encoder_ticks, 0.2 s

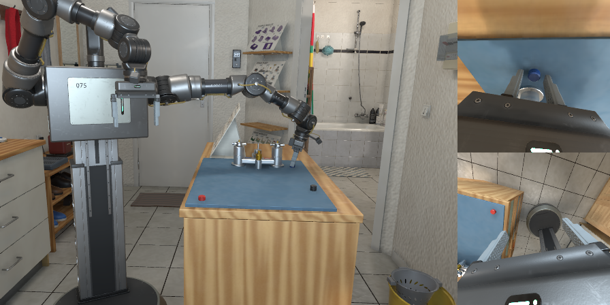R joints 141 -12 -121 91 -44 48 -161, 452 61 1144, 0 0 -100, 0 -100 0, 110. L joints -59 107 -19 44 -35 62 -55, 199 843 893, -15 -17 -97, 74 -67 0, 42. Torso joints 735. Base. Camera 1547 -173 1292, -87 44 -21, 44 90 3
3649,1916,667,3089,1551,2597,221,110,1378,3270,1826,2554,1644,2756,1426,42,735,0,0,2048

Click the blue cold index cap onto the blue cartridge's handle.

3649,1916,667,3089,1551,2597,221,110,1371,3269,1832,2554,1650,2754,1431,42,735,0,0,2048
